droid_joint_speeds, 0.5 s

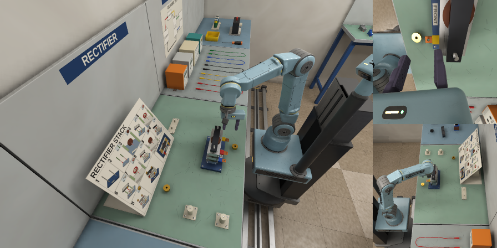R joints 1 6 34 101 -12 82 86, 394 248 1036, -4 25 -97, 98 18 1, 46. Torso joints 359. Base. Camera 412 861 1684, 19 -66 -73, -97 -24 -3

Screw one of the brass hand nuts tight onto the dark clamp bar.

[0.05, 0.03, 0.15, -0.04, -0.35, 0.49, -1.77, 0.37, 0.000, 0.000, 0.000, 0.000]
